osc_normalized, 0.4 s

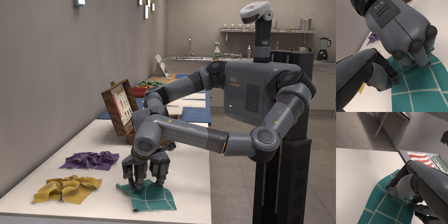R 532 39 898, 1 1 -100, -1 100 1, 0, tips 16 42 124, 24 49 125, 6 50 125, -14 43 56. L 622 41 897, -1 -1 -100, -1 100 -1, 0, tips 17 -36 124, 24 -52 125, 6 -52 125, -14 -42 56. Base. Camera 1170 1134 1415, -51 -83 -21, -86 52 1

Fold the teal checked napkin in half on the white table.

[0.003, 0.000, -0.092, 0.000, 0.000, 0.000, 1.00, 0.000, 0.000, 0.000, 0.000, 0.000, 0.000, 0.000, 0.000, 0.000, 0.000, 0.000, 0.000, 0.000, 0.002, -0.123, 0.000, 0.000, 0.000, 1.00, 0.000, 0.000, 0.000, 0.000, 0.000, 0.000, 0.000, 0.000, 0.000, 0.000, 0.000, 0.000, 0.000, 0.000, 0.000]
